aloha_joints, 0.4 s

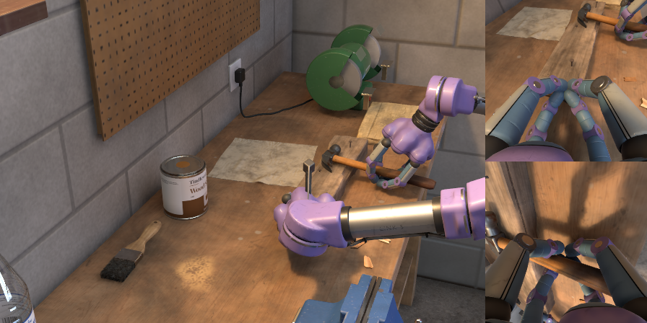R joints -9 42 126 58 -105 -54, 512 -406 26, 46 -15 -88, -25 92 -29, 9, tips 0 -18 174, 11 -1 172, -1 11 172, -14 1 173. L joints 65 -16 9 84 -87 61, 714 -192 57, -9 -88 -46, -74 -25 62, 7, tips 0 16 179, 13 3 178, 5 -11 173, -5 2 171. Camera 847 1001 802, 0 -89 -45, -100 1 -2
[1.135, -0.282, 0.155, 1.461, -1.527, 1.071, 0.04, 0.000, 0.016, 0.179, 0.013, 0.003, 0.178, 0.005, -0.011, 0.173, -0.005, 0.002, 0.171, -0.151, 0.725, 2.207, 1.009, -1.829, -0.943, 0.05, 0.000, -0.018, 0.174, 0.011, -0.001, 0.172, -0.001, 0.011, 0.172, -0.014, 0.001, 0.173]

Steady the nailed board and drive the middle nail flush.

[1.118, -0.283, 0.169, 1.451, -1.532, 1.080, 0.04, 0.000, 0.012, 0.176, 0.010, 0.002, 0.176, -0.001, -0.015, 0.177, -0.014, -0.001, 0.177, -0.119, 0.702, 2.171, 1.020, -1.844, -0.968, 0.06, 0.000, -0.019, 0.175, 0.014, 0.000, 0.174, 0.000, 0.013, 0.174, -0.016, 0.000, 0.174]
